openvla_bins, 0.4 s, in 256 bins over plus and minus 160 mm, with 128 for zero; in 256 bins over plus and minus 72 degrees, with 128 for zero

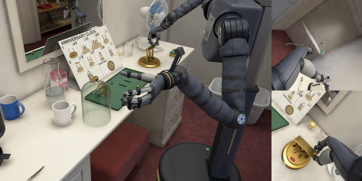R 127 -331 1815, -6 86 50, -96 -18 21, 8, tips 15 36 124, 25 58 126, 6 60 126, -10 41 58, -22 41 53. L -32 -20 767, -98 -9 -18, -10 -59 80, 96, tips 15 12 123, 21 -106 124, 4 -106 125, -13 -107 122, -28 -104 102. Camera 762, 5 -86 -51

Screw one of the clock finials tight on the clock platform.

127 128 128 124 184 162 0 128 128 128 128 128 128 128 128 128 128 128 128 128 129 127 128 128 128 128 128 128 255 128 128 128 128 128 128 128 128 128 128 128 128 128 128 128
